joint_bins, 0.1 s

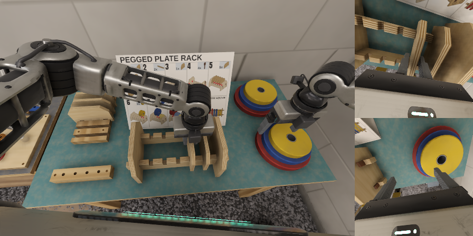R joints 54 66 -70 112 72 -82 36, 383 -301 158, 0 0 -100, 15 -99 0, 100. L joints 74 10 -105 97 72 -75 101, 343 -23 113, 0 0 -100, 15 -99 0, 25. Torso joints 472. Base. Head 4 56. Camera 111 5 593, 56 4 -83, 7 -100 0

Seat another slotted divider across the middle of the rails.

128 128 128 128 128 128 128 233 133 130 132 134 133 123 129 57 128 128 128 128 128 128
